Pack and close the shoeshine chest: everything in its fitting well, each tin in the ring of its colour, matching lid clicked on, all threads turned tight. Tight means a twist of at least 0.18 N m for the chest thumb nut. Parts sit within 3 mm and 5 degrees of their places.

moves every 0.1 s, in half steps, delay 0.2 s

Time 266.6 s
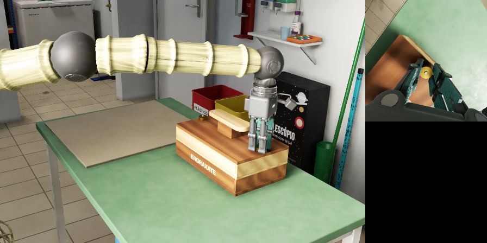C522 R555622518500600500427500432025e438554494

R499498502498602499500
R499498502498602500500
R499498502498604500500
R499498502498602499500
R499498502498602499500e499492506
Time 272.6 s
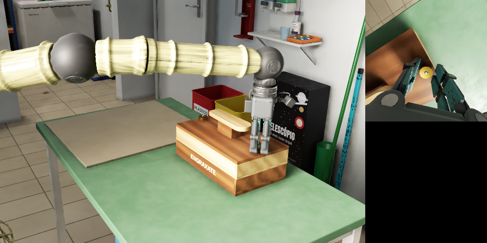C522 R555623518500600500487500401038e438556493

R498498500500500500480
hold
hold
hold
hold
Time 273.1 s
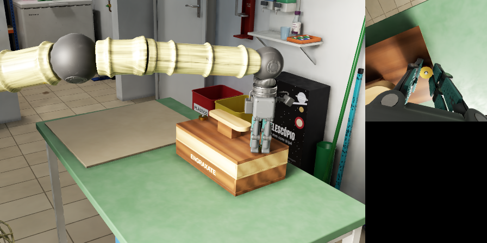C522 R555623518500600500490500400026e438556493

hold
R499498502500544500500
R499498502500588500500
R499498502498602500500e499498504
R499498502498604500500
R499498502498604499500
R499498502498602499500
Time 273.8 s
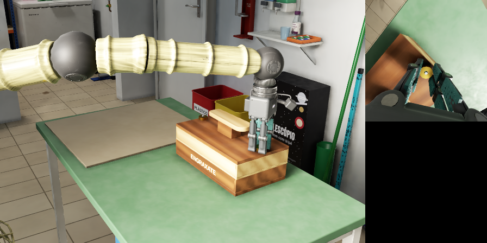C522 R555623518500600500427500431026e438555494

R499498502498604500500
R499498502498604500500
R499498502498602500500e500496508
R499498502498602500500
R499498502498604500500
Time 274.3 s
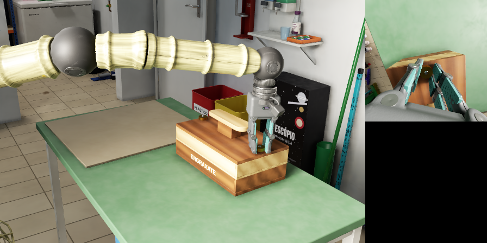C522 R555623518500600500401500512026e438552496

R499498502498604500500
R499498502498604500500
R499498502498604500500e500496508
R499498502498602499500
R498498500498602499500
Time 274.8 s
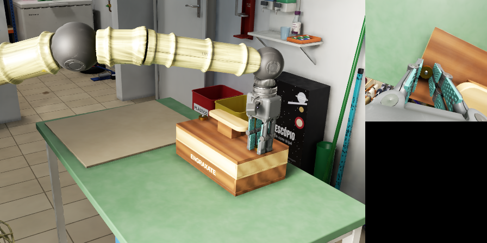C522 R555623518500600500455499589026e438550499

R499498502498602500500
R499498502496602501500
R499498502496604501500e499494515
R499498502498604499500
R498498500498604499490
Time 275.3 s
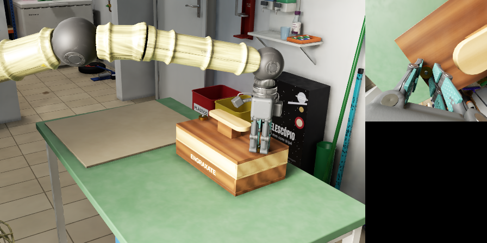C522 R555623518500600500557500582026e437547502

R498498500498606500500
R499498502498608500500
R499498502498608500500e502496516
R499498502498602500500
R498498500498562500500
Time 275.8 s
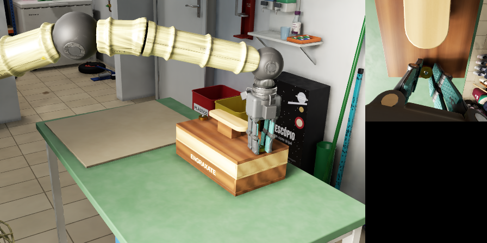C522 R555623518500600500600500506025e437544506

R498498500498522500500
hold
hold
hold
hold
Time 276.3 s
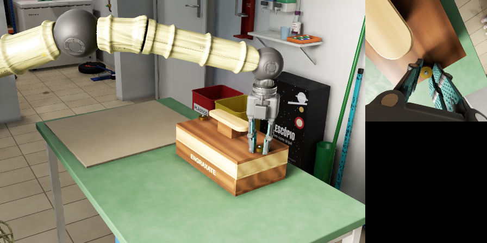C522 R555623518500600500595500468025e437544508

hold
hold
hold
R498498500500500500512
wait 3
R500498500500476500500
R500498500500436500500
R498498500500410502500
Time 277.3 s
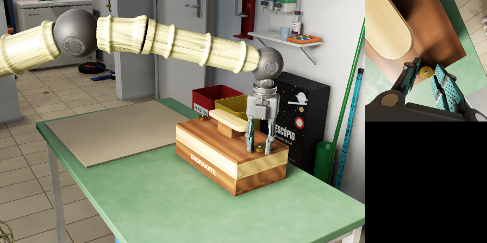C522 R555623518500600500596500471038e437544507

R498498500500402502500
R499498502502400500500e503510479
R499498502502400500500
R498498500500400500500
R500498502500400500500
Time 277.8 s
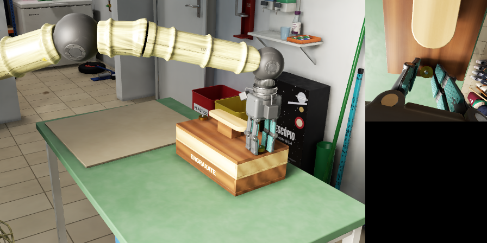C522 R555623518500600500585500553038e437546503

R499498502502400500500
R498498500502400501500
R498498500500400502500e503516487
R500500500500400500500
R498500500502400500500
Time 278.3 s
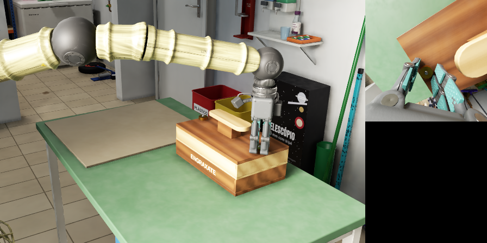C522 R555623518500600500506500600038e438549500

R499498502502400500500
R499498502500400500500
R499498502500402500500
R498498500500400502500e499514488
R498498500502398501500
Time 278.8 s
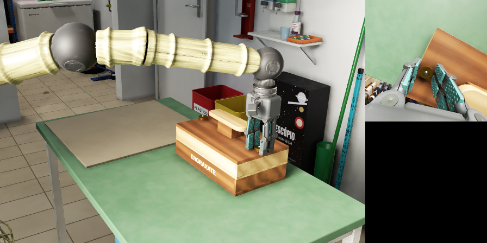C522 R555623518500600500422500563038e438550498

R500500500502400500500
R500498500500400500500
R499496502500402500500
R499498502502400500500
R498500500502422501500
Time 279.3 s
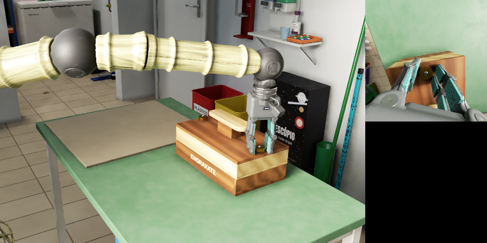C522 R555623518500600500404500473038e438553495

R498498500500462500500e503508495
hold
R499498502
R500498500500502500480
hold
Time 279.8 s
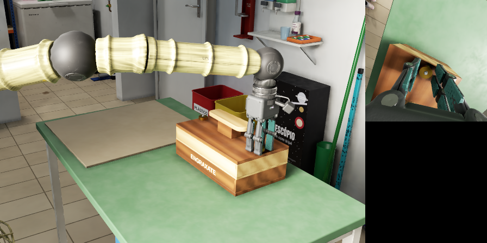C522 R555623518500600500426500433038e438554494

hold
hold
hold
hold
R498500500500542500490
R498500500498584500500
